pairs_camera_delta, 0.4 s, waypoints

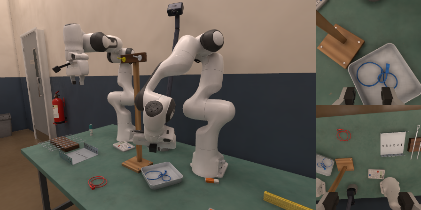R -417 -118 912, 2 98 17, -72 -11 68, 80. L -16 209 858, 0 71 71, 99 10 -9, 35. Camera 515, -2 -98 -17

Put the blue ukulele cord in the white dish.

R: position x=+0 y=+0 z=+0 | L: position x=-2 y=-5 z=-1 rotation rx=+0.4 ry=+0.1 rz=+0.1
